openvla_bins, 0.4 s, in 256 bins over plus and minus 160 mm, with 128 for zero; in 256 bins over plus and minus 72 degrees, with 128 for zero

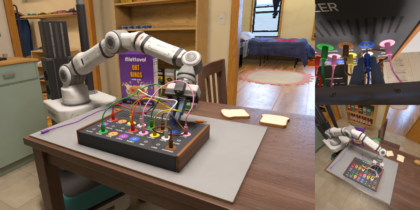R 58 42 814, -31 87 -38, 89 12 -45, 10. Base. Camera 392, -3 -95 -30

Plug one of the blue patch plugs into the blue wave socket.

128 135 129 128 128 128 1 128 128 128
